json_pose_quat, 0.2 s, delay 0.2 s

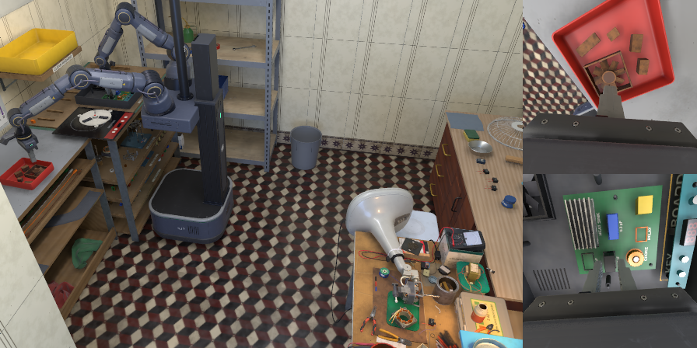R 471 -101 62, 0 -9 -100, -100 -1 0, 25. L 506 618 87, 0 0 -100, 83 -55 0, 0. Base. Camera -838 2051 1316, 14 -77 -62, -98 -19 1
{"right": {"position": [0.471, -0.101, 0.062], "rotation": [0.031, 0.711, -0.701, 0.032], "gripper": 0.025}, "left": {"position": [0.506, 0.618, 0.087], "rotation": [0.001, 0.881, 0.472, -0.002], "gripper": 0.000}, "base": [0.000, 0.000, 0.000]}

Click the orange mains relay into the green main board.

{"right": {"position": [0.471, -0.102, 0.070], "rotation": [0.032, 0.711, -0.701, 0.032]}, "left": {"position": [0.506, 0.618, 0.086]}}
